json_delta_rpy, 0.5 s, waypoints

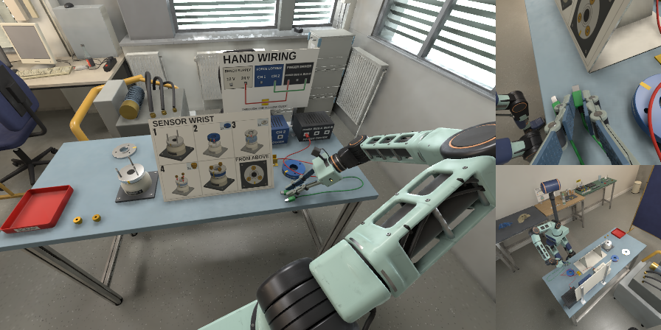R 402 -256 23, 27 64 -72, 93 -37 1, 15. Base. Camera -6 103 667, 65 -28 -70, -40 -92 0

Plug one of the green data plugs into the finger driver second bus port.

{"arm": {"position": {"x": 0.1, "y": -10.9, "z": 56.9}, "rotation": {"roll": -0.4, "pitch": 0.4, "yaw": 0.0}, "grip": 0.00}, "base": {"forward": 0.2, "left": 0.4, "turn_left": 0.0}}
